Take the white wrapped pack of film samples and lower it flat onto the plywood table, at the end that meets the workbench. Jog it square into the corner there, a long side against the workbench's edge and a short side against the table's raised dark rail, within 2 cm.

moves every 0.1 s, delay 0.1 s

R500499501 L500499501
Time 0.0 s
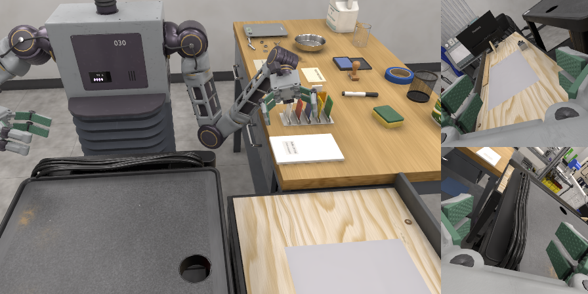C539 R399627422593537497509469405112e284652487 L549631452499519402404527507112e498702531

R500497501 L500497501
R500493501e501495499 L500493501e500494500
R500487501e501488499 L500487501e499488500
R499481501e501482500 L500481502e498482500
R499477502e501479499 L499477502e500479500
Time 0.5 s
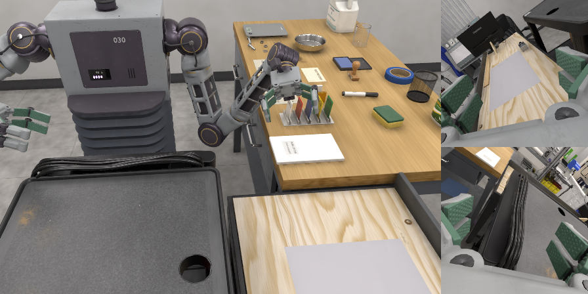C539 R400623422593537497509469405112e284650487 L549627452499519402404527507112e498700531

R500472502e501477497 L499473501e504477498
R500473501e502478497 L500474501e504478498
R500477501e502480498 L501477501e501479499
R500477501e501479499 L500476501e501478499
R500478501e501480499 L500478501e499479500
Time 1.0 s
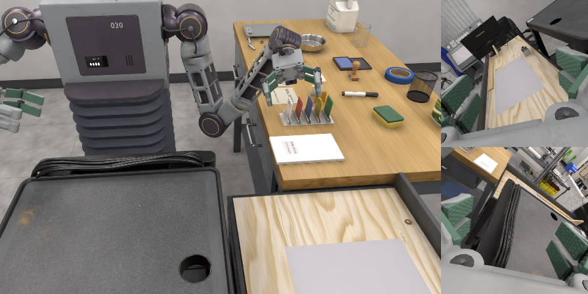C539 R399610422593537497509469405112e284638487 L549615452499520402404527507112e500688531

R499478501e501480499 L500477502e499479500
R499478502e501479499 L500477502e500478500
R500477502e501479499 L499477501e500478500
R500476501e501479498 L499477501e500478500
R500477501e501479498 L500477501e500478500
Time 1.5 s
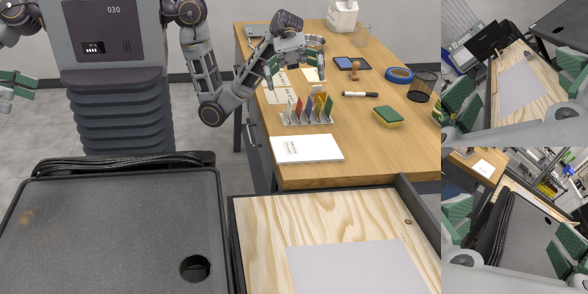C539 R399597422593537497509469405112e284624487 L549602452499520402404527507112e500674531

R500478501e501479499 L500478501e499478500
R500478502e501479499 L500477501e499478500
R500478502e501479499 L500477502e499478500
R499478501e501479499 L500478502e499478500
R499477501e501479499 L500477501e499478500
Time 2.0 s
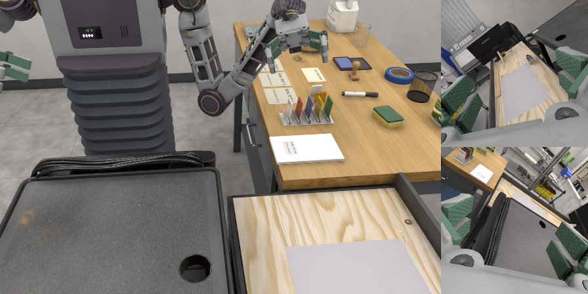C539 R399586422593537497509469405112e284613487 L549590452499520402404527507112e500663531

R500479501e501479500 L500479501e498479501
R500483502e500480501 L500483501e494480503
R500489502e500487501 L500490502e494487502
Le497495501
hold
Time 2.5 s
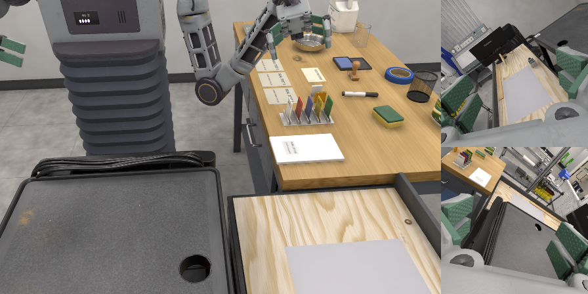C539 R399579422593537497509469405112e284604488 L549583452499519402404527507112e498655531

hold
hold
hold
L505510504504499499500
L512523507509498497500
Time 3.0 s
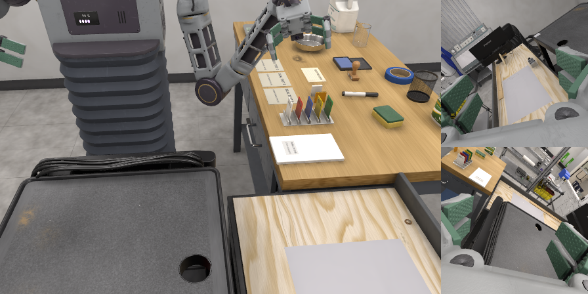C539 R399579422593537497509469405112e284605488 L550585452499522402404527507112e498655533

L519535509513497496500
L522542511515496495500
L522545511516494494500
L521544511517493493495
L518541512516492493500
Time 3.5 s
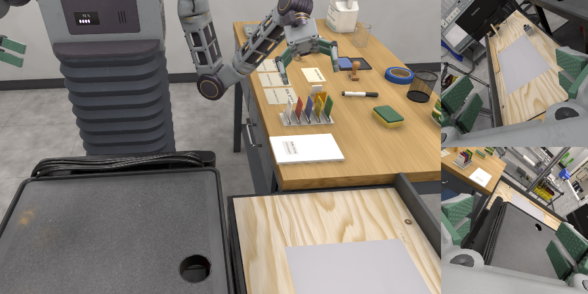C539 R400579422593537497509469405112e284605488 L560605457509544411406534507112e499655542

L516537513515491493490
L514535512515489493500
L512533512515488493494
L509530513514488494500e496498518
L508527513513488495495e497498516
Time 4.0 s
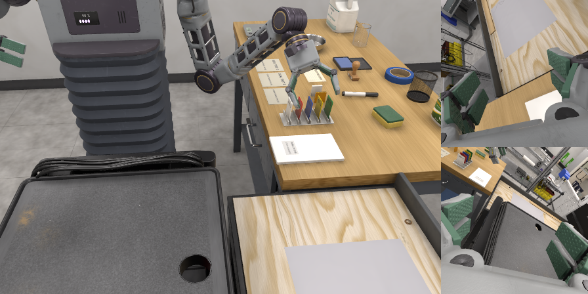C539 R399579422593537497509469405112e284605488 L569627463533565431411545500096e495655556

L506526513513488495500
L505525513514488495494
L503522513514488495500
L501521513514488495495
L500520514514488496500e504499504
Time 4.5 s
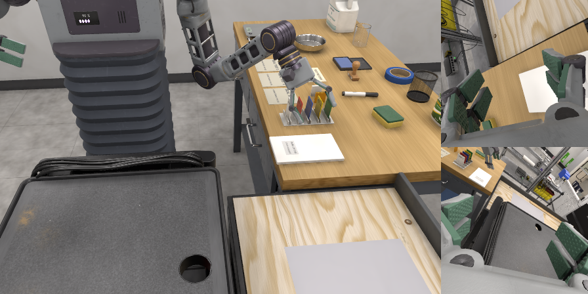C539 R399579422593537497509469405112e284605488 L571639469550574455416553493084e494654561

L499519515515488496496e507498502
L498518515515489496500e508499500
L497517514515490497500e506500496
L496516514515490498500e500502490
L496514512513491498500e491504485
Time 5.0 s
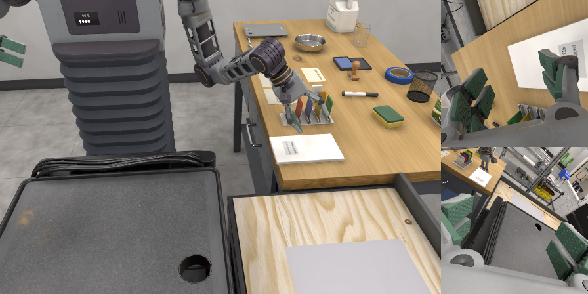C539 R400579422593537497509469405112e284605488 L570650477562578491422562491078e495654561

L500517510511493498500e484506485
L504521508508495499500e483505487
L509523506505497499500e489503494
L511522504
L508513503
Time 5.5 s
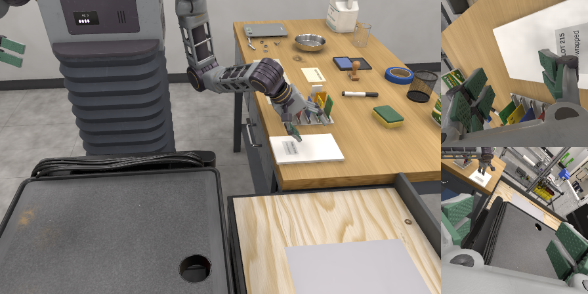C539 R399579422593537497509469405112e284604488 L573662480564576506424565493078e489656557

L503504502
hold
hold
hold
hold
L500498502
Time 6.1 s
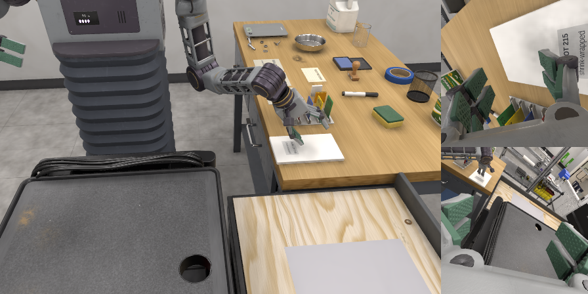C539 R399579422593537497509469405112e284604488 L574663480564576506424565493078e488656557

hold
hold
L500498501
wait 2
L504507499
L507516496
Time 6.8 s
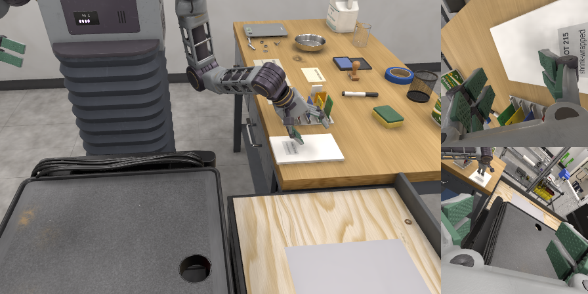C539 R399579422593537497509469405112e284604488 L574663480564576506424565493078e488656557

R500499501 L505519497
L499516499e498500503
L487509500e494500506
L477506500e488500506
L471503499e485500505
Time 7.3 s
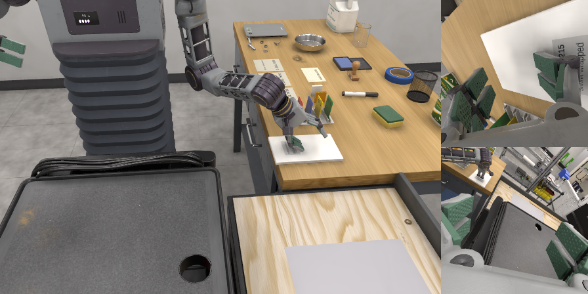C539 R399579422593537497509469405112e284605488 L571670479564576505424565493076e485656559

L472500498e486500504
L480494499
L490487501
L493481501e492502490
L488481500e483502486
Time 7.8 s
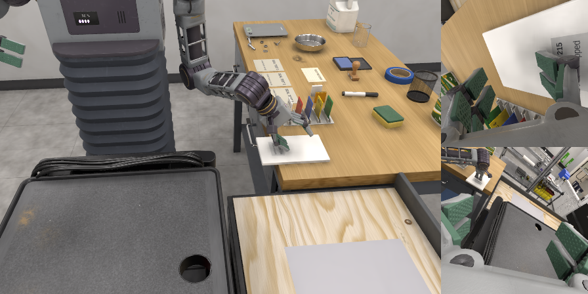C539 R399579422593537497509469405112e284605487 L562667478564576505424565493077e481656560

L476487498500500499500e479501492
L464494497e479499502
L455498498501500498500e479497508
L454499497500500498500e480496510
L463506498500500498500e484496510
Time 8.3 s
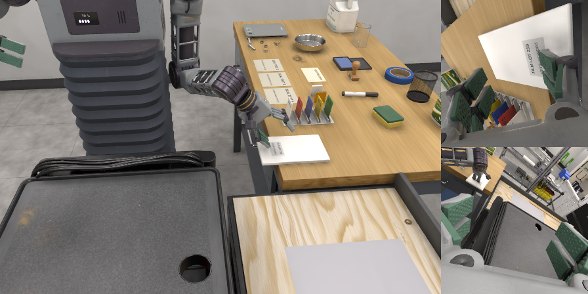C539 R399579422593537497509469405112e284605488 L543663476566575506426567493078e469655560

L473514499e488496509
L485519500501500499500
L494520500500500499500
L499513501
L500504501
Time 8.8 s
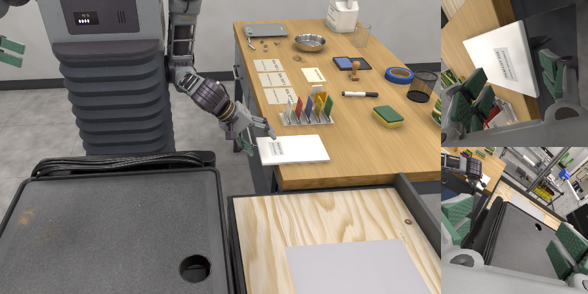C539 R399579422593537497509469405112e284604488 L535671475568573506427568493078e464653564

hold
hold
L507507502500500500497
L513516502500500500494
L516520503500501500500
L514518503500501500462e508501503
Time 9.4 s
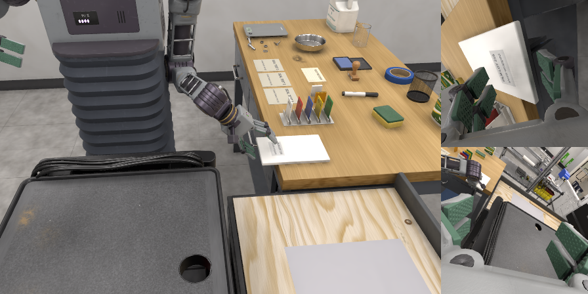C539 R399579422593537497509469405112e284604488 L537675476568573506427568493072e465653565

L509512502
L504505501
hold
hold
L501502501
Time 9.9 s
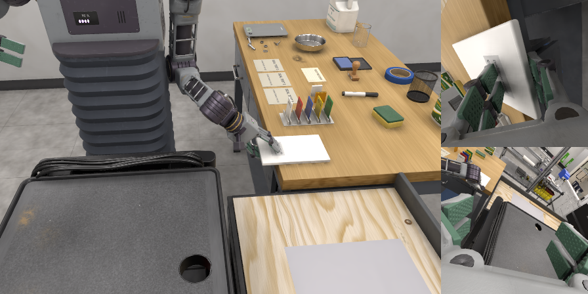C539 R399579422593537497509469405112e284605487 L541680476570572505429570494046e467653566

L501500501
L501492501500500502500
L500481501500500500500
L501471501501500498490e505502495
L504466501501500496490e508502494
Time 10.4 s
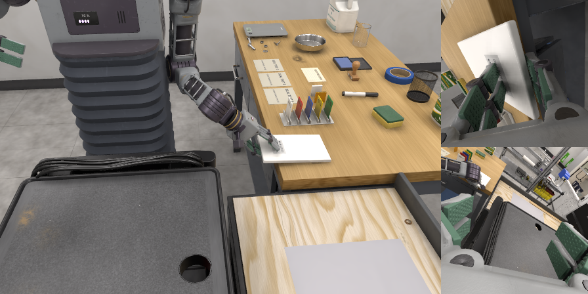C539 R399579422593537497509469405112e284605487 L541674476572569506431572494037e467653566

L508461501501500494475e510503493
L511458502501500493477e511504491
L515457502500500494500e503505485
L517458502500500495490e495505479
L514466502500500496492e498504481
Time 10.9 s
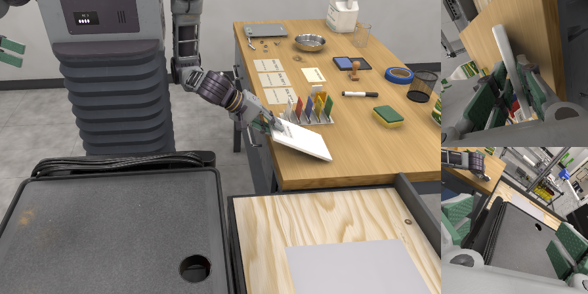C539 R399579422593537497509469405112e284605488 L545656476579561506439579495016e471655563

L510475501500500497494e504503487
L506485501500500499494
L503493502500500499494
hold
hold
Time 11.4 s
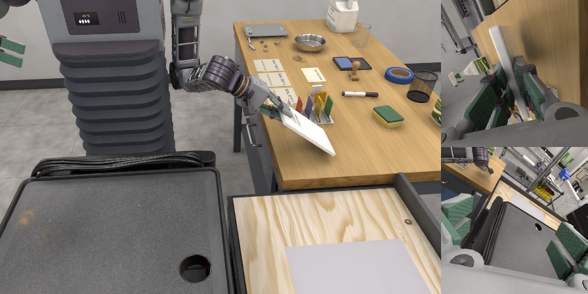C539 R399579422593537497509469405112e284605487 L550645477581558507442582495012e471656557

hold
hold
L508498489
L517497476
L526497465e522505457
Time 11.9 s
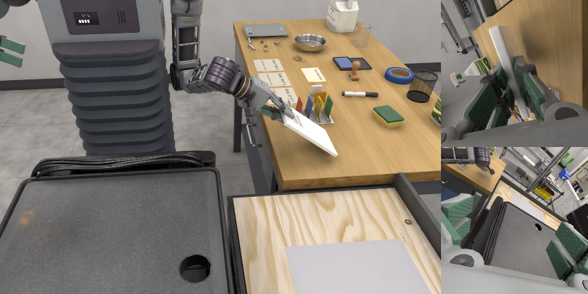C539 R399579422593537497509469405112e284605487 L552645474582557507443582495012e472656556

L530497458e526502453
L532496456e527499451
L532495456e525495452
L532495456e525492454
L531495456e524488455
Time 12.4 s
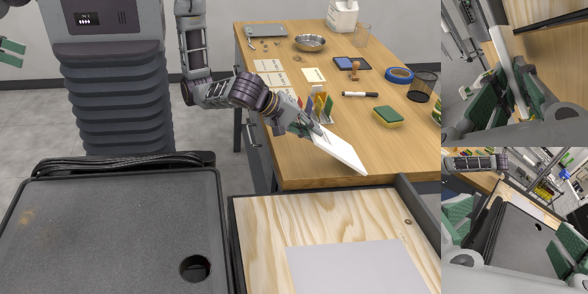C539 R399579422593537497509469405112e284605488 L570644448581557508443582495012e487656526

L531496457500500499500e523486457
L530497458e523484459
L527504464e519485468
L522512475e513489480
L515523489e507497495
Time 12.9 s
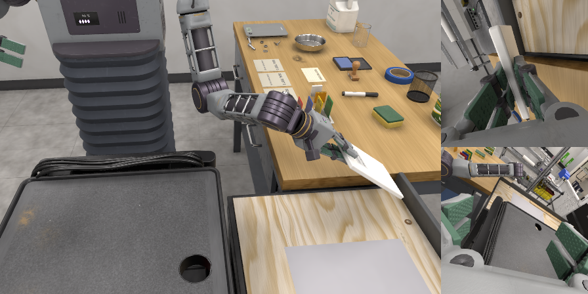C539 R400579422593537497509469405112e284604488 L584645429582557509443582495012e496650510

L509531501e501503506
L503533507499500500500e498505510
L498529506499500501507
L493526503500500502500
L491524501500500504510
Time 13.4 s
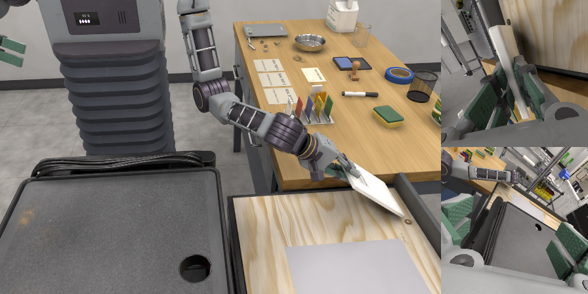C539 R400579422593537497509469405112e284604488 L587662429581558508442581495012e496650512

L488526500499500507500
L487527500499500509512
L489528500499500509500
L492526500499500509510
L493524501499500508500e500499497
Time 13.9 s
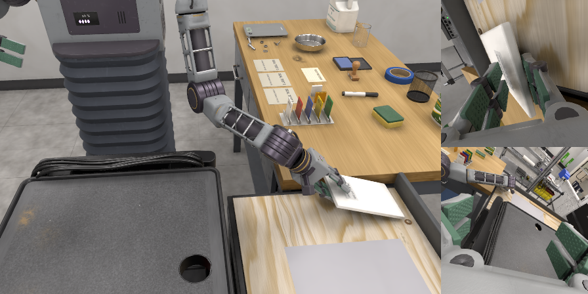C539 R399579422593537497509469405112e284604488 L582677429571570507431572493040e491651512

L493520500499500508505
L490512500499501507500
L486502499499501506500
L483498499500500505500
L484497499500500504500
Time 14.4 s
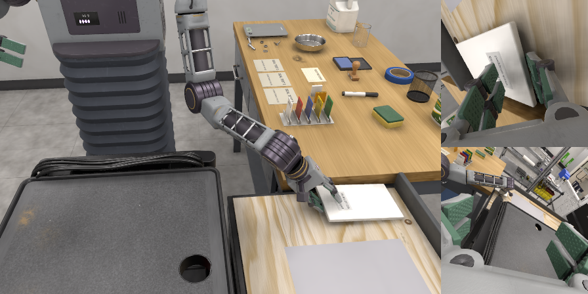C539 R400579422593537497509469405112e284604488 L577683428563577505423564493045e490651511

L490499500
hold
L500499501
hold
L501499501
